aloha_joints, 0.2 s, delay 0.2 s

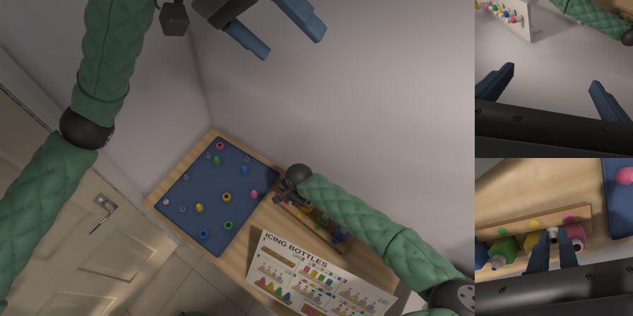R joints 89 55 -117 102 -97 63 -102, 742 -360 145, 0 0 -100, 48 88 0, 14. L joints 91 -6 -35 87 -95 97 -115, 659 -282 914, 0 -75 -67, 42 61 -68, 110. Torso joints 923. Base. Camera 335 -315 1169, 46 17 -87, 25 -97 -6
[1.585, -0.097, -0.605, 1.512, -1.652, 1.688, -2.002, 1.00, 1.557, 0.955, -2.040, 1.776, -1.693, 1.098, -1.787, 0.13, 0.923, 0.000, 0.000, 0.000]

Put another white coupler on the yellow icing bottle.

[1.595, -0.099, -0.600, 1.502, -1.648, 1.691, -2.004, 1.00, 1.576, 1.001, -2.048, 1.701, -1.646, 1.096, -1.921, 0.00, 0.916, 0.000, 0.000, 0.000]
